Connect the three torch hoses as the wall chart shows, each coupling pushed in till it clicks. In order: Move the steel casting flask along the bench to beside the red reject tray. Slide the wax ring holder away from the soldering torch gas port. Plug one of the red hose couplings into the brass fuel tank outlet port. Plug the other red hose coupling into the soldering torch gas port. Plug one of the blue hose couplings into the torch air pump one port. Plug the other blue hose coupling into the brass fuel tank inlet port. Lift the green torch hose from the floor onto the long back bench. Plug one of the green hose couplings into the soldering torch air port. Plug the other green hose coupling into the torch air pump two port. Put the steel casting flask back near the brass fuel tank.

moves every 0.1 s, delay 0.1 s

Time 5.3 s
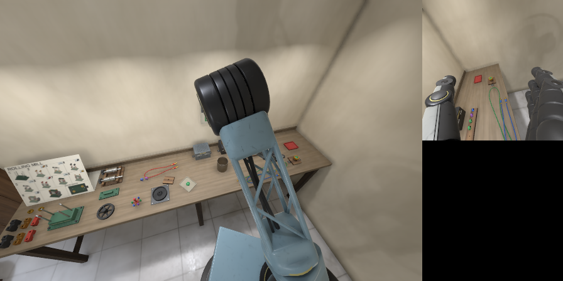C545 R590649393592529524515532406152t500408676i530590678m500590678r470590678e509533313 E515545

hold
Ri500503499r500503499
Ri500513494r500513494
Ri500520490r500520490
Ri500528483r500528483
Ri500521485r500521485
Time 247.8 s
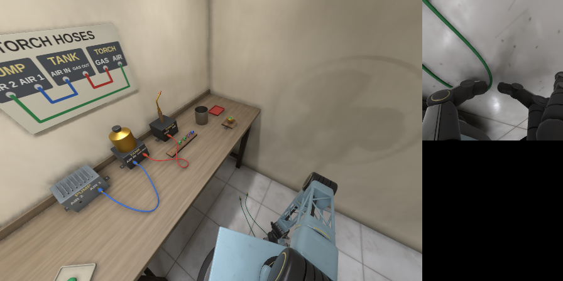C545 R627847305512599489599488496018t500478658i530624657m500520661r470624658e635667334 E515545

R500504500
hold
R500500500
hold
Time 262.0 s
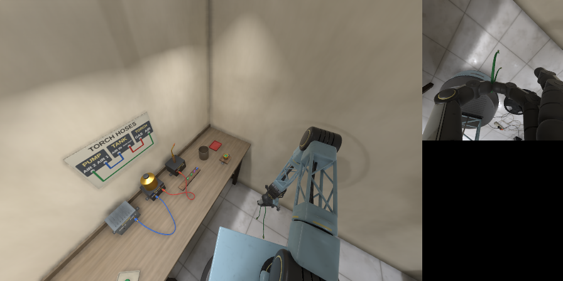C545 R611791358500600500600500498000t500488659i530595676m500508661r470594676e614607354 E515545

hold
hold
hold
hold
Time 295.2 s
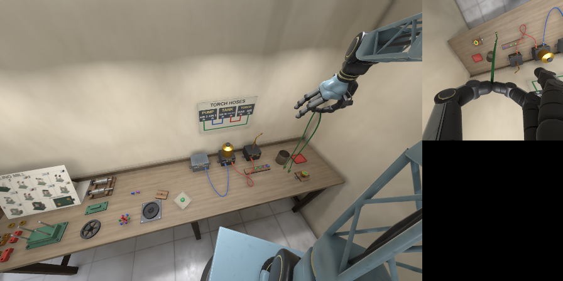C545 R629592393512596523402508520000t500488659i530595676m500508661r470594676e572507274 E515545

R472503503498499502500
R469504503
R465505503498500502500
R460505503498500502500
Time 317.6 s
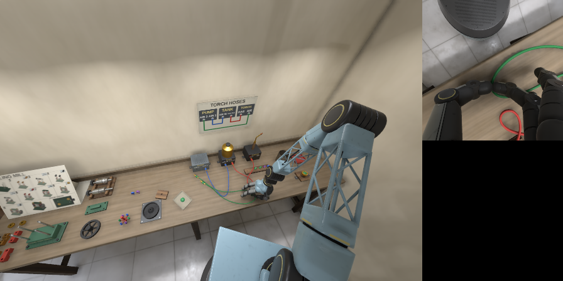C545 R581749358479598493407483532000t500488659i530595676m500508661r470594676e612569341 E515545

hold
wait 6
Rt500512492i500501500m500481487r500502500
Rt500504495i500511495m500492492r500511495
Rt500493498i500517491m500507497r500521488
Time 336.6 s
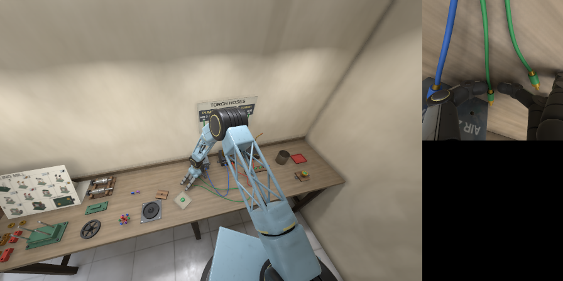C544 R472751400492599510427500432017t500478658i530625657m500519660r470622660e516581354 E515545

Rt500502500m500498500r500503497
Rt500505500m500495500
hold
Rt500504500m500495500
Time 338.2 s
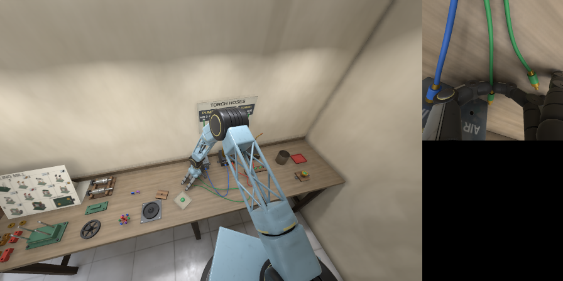C545 R472751400491599509427500432000t500487658i530620661m500508660r470613667e516581354 E515545

Ri500492506r500496503
Rr500495503
R502497499i500492506r500496502
R502492497501501499500r500498501
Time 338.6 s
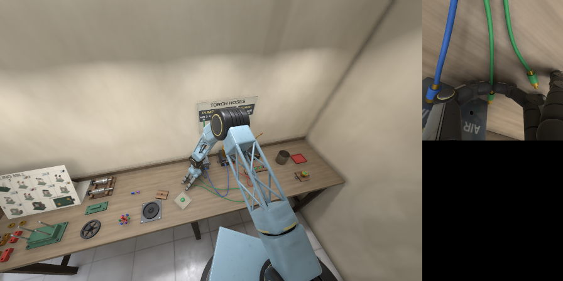C545 R472751400491599509427499432000t500487658i530618663m500508660r470609670e517581355 E515545

R503486493501504502500t500511493i500492506m500482489r500495503
R504483490501507505500t500509495i500492505m500486492r500495503
R506485489500507505500t500506497i500492505m500490495
R504489491499506504500t500504498i500495503m500493497r500498501
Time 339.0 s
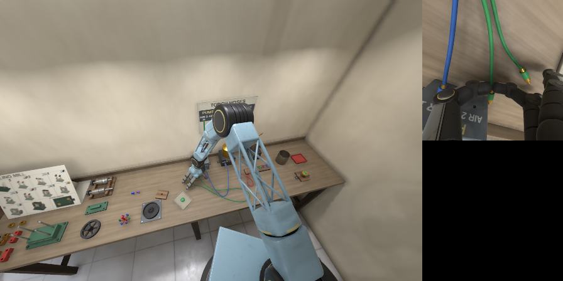C545 R473745397487599510422496437000t500487658i530607670m500509660r470603673e519575353 E515545

R501494495t500505497i500496502m500492495
R501498498500501501500m500491495r500499500
Rt500506496i500497501m500490494r500499500
R500500500i500496502r500497501
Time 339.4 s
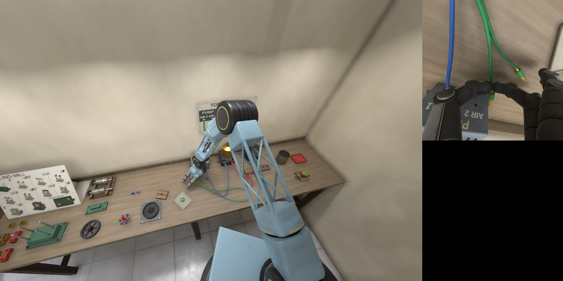C545 R474743395484598511420494441000t500486658i530602673m500509661r470601673e521571352 E515545

Ri500495502r500496502
Ri500495502r500495502
R500499499i500496502r500495502
R500493498
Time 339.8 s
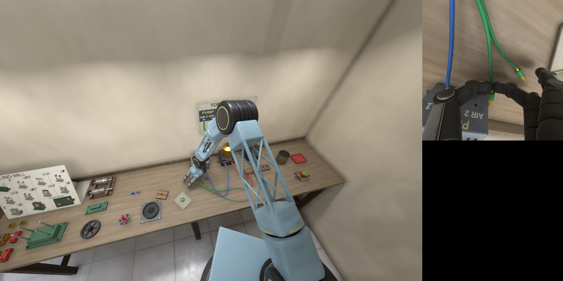C545 R474743395484598510420494441000t500486658i530596675m500509661r470597675e522571352 E515545

R502484496
R506475496
R511468497i500499500
R519463500500501500500t500507496m500489494
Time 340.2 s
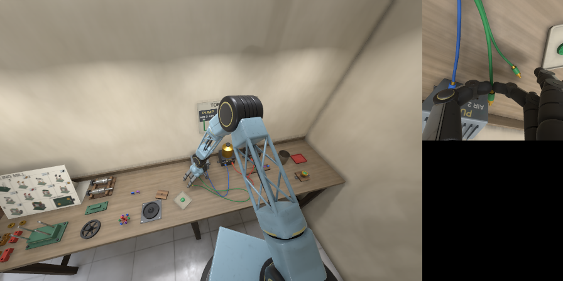C545 R475735394484598511420494440000t500486658i530595676m500509661r470595676e524566350 E515545

R526459502
R529456503501502500500t500508495m500487492
R530456503502503500500t500509494m500485491
R530456503503504500500t500510494m500484490
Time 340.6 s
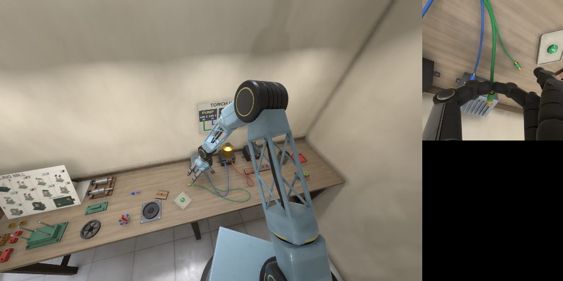C545 R486717394485598513418495442000t500487658i530594676m500509660r470595676e535552343 E515545

R532457504505505500500t500511493m500482489
R535460504507506499500t500512493m500481488
R538463504508506498500
R541468505507505498500
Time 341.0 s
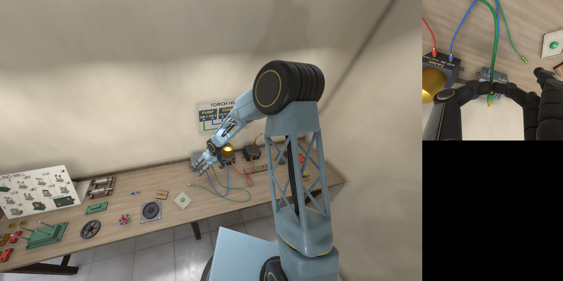C545 R500699396486596523414500449000t500487658i530594676m500508660r470595676e543537331 E515545

R545473507506505498500t500511494m500483490
R549479508505505497500t500509495m500485491
R549483508504505497500t500506497i500499501m500490495r500498501
R550488509502505497500m500491495r500499501e515492489
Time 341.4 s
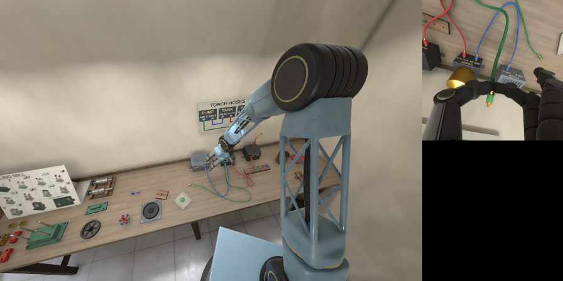C545 R520688399491594532411507455000t500487658i530594676m500508660r470595676e548527319 E515545

R552492509501505498500
R553496510500505498500i500500499m500490494
R553499510500505497500i500501499
R553502510500504497500r500500499
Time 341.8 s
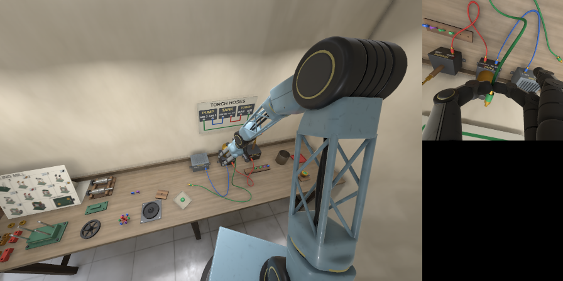C544 R543685403497594533408510462000t500487659i530593677m500509661r470594677e558524316 E515545

R552503510500504498500t500507496m500489494r500501499
R553502510500505498500
R553502510500505498500
R551502510500504498500
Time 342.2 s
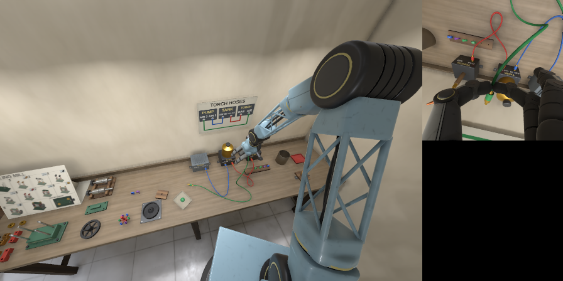C545 R566686407502594533406513468000t500487659i530594676m500509661r470594676e568526317 E515545

R552502511499504499500
R554504510497504501500e536511504
R554505511495503503500e539515506
R552510512493502505500e543521509
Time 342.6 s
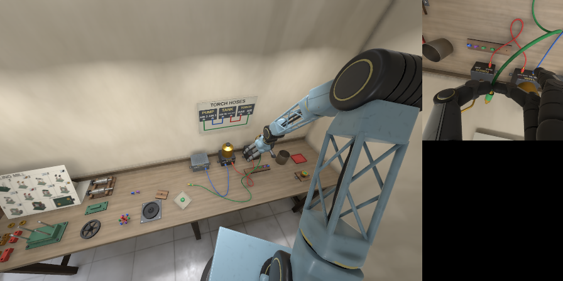C545 R589687411503595530404512473000t500487659i530594676m500509661r470594676e583530319 E515545

R549515513492501506500e548528511
R545524513492499507500e550536515
R538533513492498508500e548543519
R522543512494499507500
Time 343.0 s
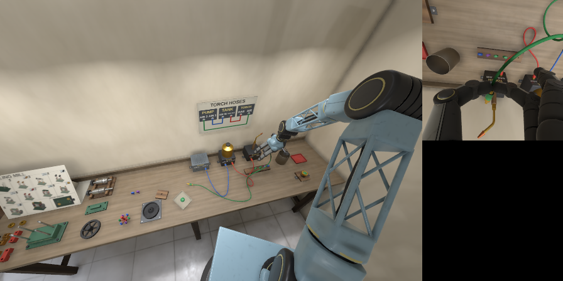C544 R609696416494598518404499473000t500487659i530594676m500509661r470594676e603542324 E515545

R506549511495499506500
R493550508497499503500
R489548506499500501500
R488543505500500500500t500508495m500488493
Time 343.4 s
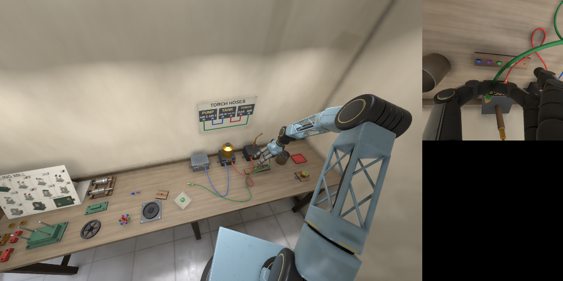C545 R611717420486599510405490472000t500487659i530594676m500509661r470594676e615561334 E515545

R490537505500500500500t500509495m500486492
R492530507t500510494m500484490
R494524508t500511493m500483489
R497517508t500510494i500501500m500484490r500501500
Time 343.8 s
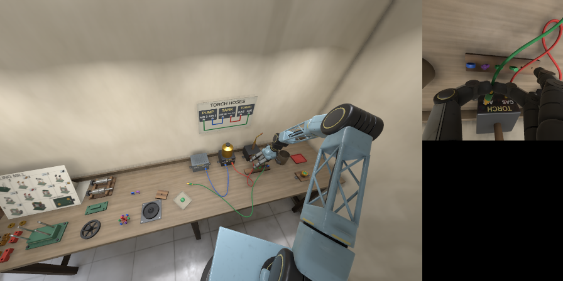C545 R607732423486599510405489472000t500487659i530594676m500508661r470594676e615573342 E515545

R498512506i500503499r500502499
R499505504t500507495i500501500m500488493r500501500
Rt500506497i500499500m500490495r500499500
hold
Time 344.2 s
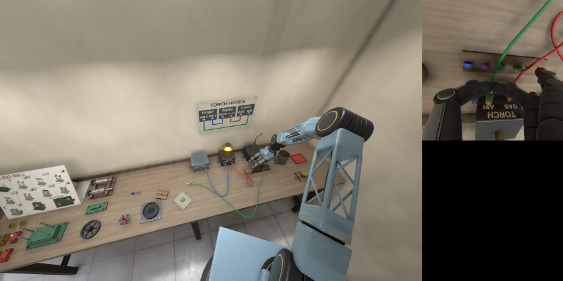C545 R606736425486599510405490472000t500487658i530596676m500508660r470596676e614579345 E515545

hold
Rt500507496
hold
hold
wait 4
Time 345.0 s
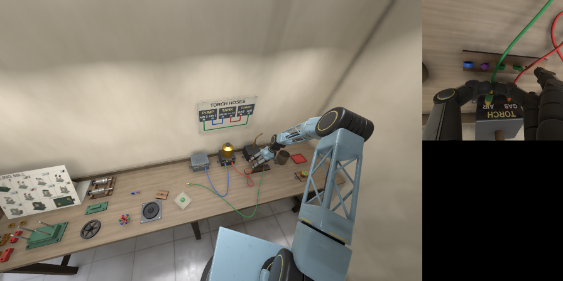C545 R606736425486599510405490472000t500487659i530595676m500508661r470594676e614578345 E515545

hold
hold
hold
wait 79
R500502500497498502500
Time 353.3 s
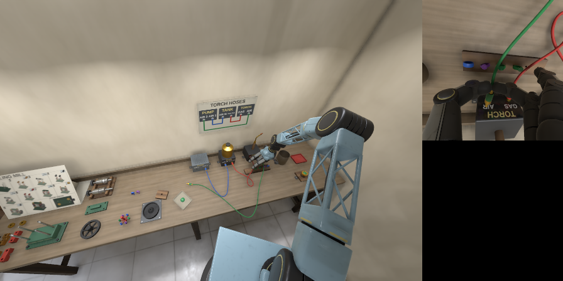C545 R606736425486599510405490472000t500486659i530595676m500508661r470594676e614578345 E515545

R500504500495495504500
R501506499494494504500
R501505499494495504500
R500505499
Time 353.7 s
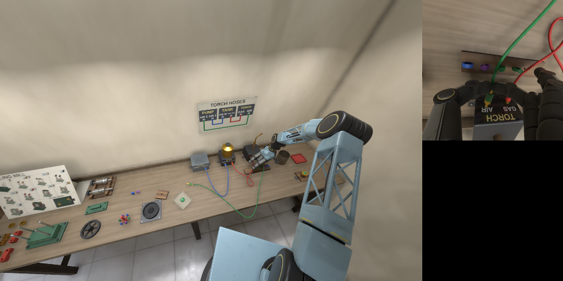C545 R606738425482598504407484467000t500486659i530595676m500508661r470594676e617583346 E515545

R500506500
R499507499
R500506499
R500506500
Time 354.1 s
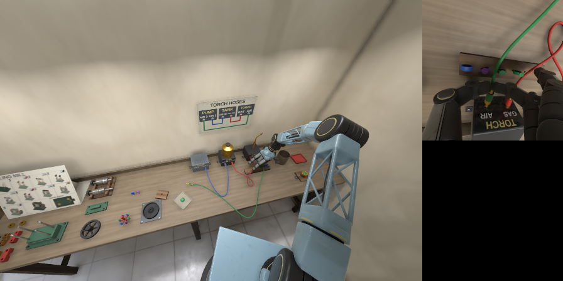C545 R606740424480598500408481466000t500486659i530595676m500508661r470594676e618588347 E515545

R500506500
hold
hold
hold
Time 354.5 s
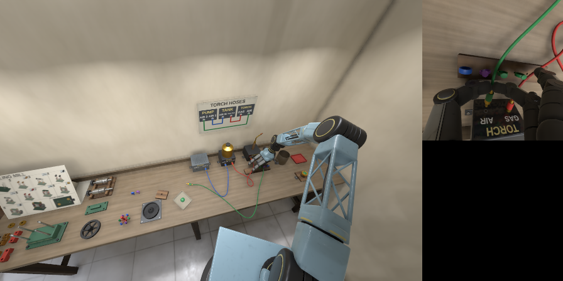C545 R606743424480598500408481466000t500486659i530595676m500508661r470594676e618589347 E515545

R500500503499499501500
R499500506499498502500
R499500506498498503500
R499500505
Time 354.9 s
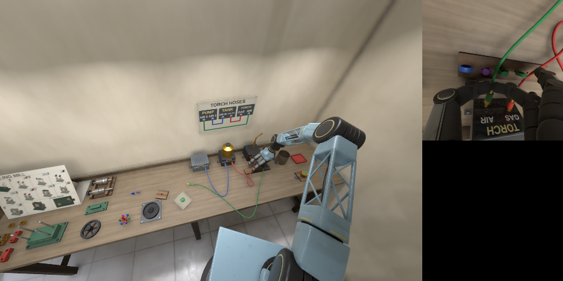C545 R606743425478598499409479464000t500486659i530595676m500508661r470594676e619591347 E515545

R499500502
R499500501
hold
hold
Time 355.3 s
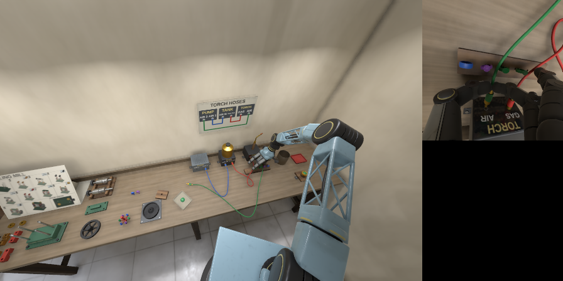C545 R605743427477597497409477464000t500486659i530595676m500508661r470594676e619593348 E515545

R501501501500495500500
R501501502500491500500
R501501502500493500500t500508495m500489494
Rt500509494m500487492
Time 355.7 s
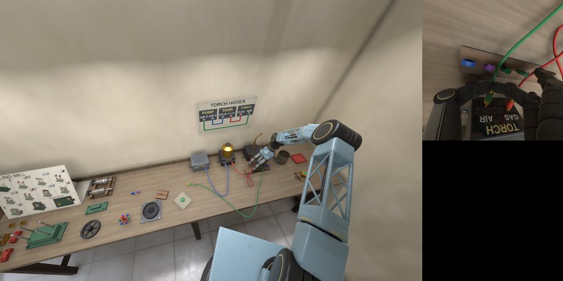C545 R606743427477597495413477457000t500486659i530595676m500508661r470594676e619595348 E515545

Rt500507495i500499501m500490494
hold
hold
hold
hold
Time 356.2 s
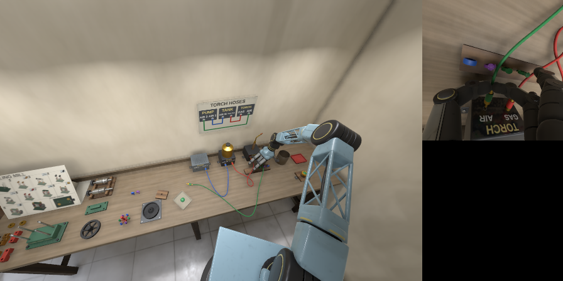C545 R606743427477597495413477456000t500486659i530594677m500508660r470594676e620595349 E515545

R500499501i500501500
R500499503
R499500504
R499500503
R499500503i500500499
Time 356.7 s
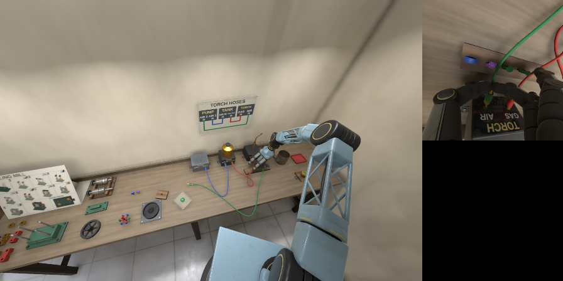C545 R606743429477597495413477456000t500486659i530595677m500508660r470594676e619596349 E515545

R500500503
R499501503
R499500504
R499500504t500509495m500489494
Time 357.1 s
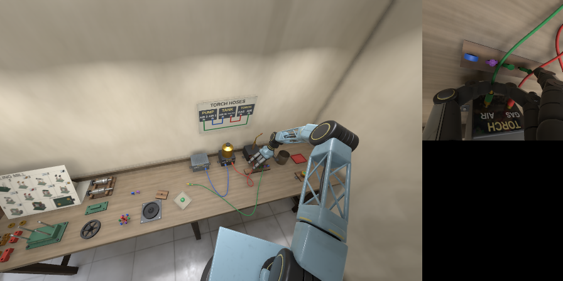C545 R605743430477597495413477456000t500486659i530595676m500508660r470594676e619596349 E515545

Rt500510494m500487492
Rt500511493m500485491
R499499502t500512493m500483490
Rt500512492m500482489
